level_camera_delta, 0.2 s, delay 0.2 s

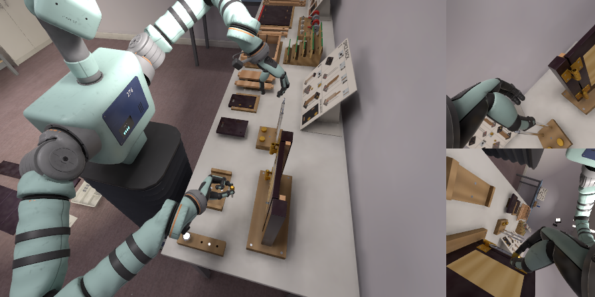R -12 568 286, 86 49 14, -15 -2 99, 2, tips 13 30 105, 13 51 106, 6 38 54. L 128 433 551, -1 100 0, -97 0 26, 36, tips 13 -15 105, 18 -63 105, 4 -64 105. Base. Camera 795, -5 79 61, 100 6 0

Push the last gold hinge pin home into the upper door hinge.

R543433561502512499498t501513496i502488495m500500500 L500500500500500500501t500501500i500500500m500500500 B500500500
